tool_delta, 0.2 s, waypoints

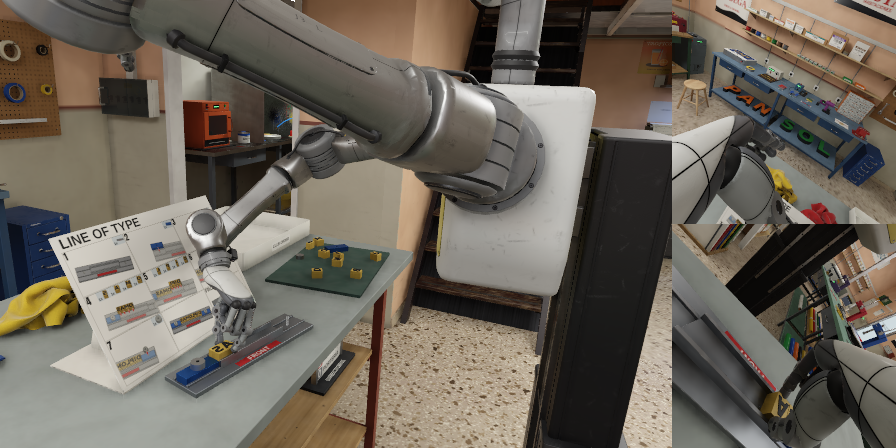R -194 497 859, -18 94 -29, 83 -1 -56, 12, tips 15 31 133, 18 71 135, 7 48 68, -11 47 60. L -270 -46 823, -18 57 80, 95 -11 29, 104, tips 9 10 133, 25 -112 135, 6 -113 135, -11 -113 131. Base. Camera 542, 1 27 96, 100 -4 0

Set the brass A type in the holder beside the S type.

R499500501500500500488t501501500i500499500r500500500 L500500500 B500500500
